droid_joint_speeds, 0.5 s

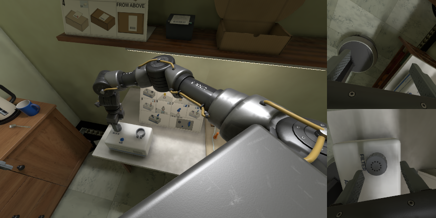R joints 82 1 -102 62 -70 -2 96, 590 -24 144, 6 8 -100, 83 -56 0, 68. L joints 123 53 -123 128 -74 12 -134, 418 355 321, 0 -1 -100, 91 -42 0, 110. Torso joints 858. Base. Head -31 50. Camera 116 -39 750, 55 -33 -77, -51 -86 0

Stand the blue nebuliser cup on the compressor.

[0.00, 0.01, 0.00, 0.01, 0.00, 0.00, 0.00, 0.38, 0.00, 0.00, 0.00, 0.00, 0.00, 0.00, 0.01, 0.00, 0.000, 0.000, 0.000, -0.322, 0.00, 0.00]
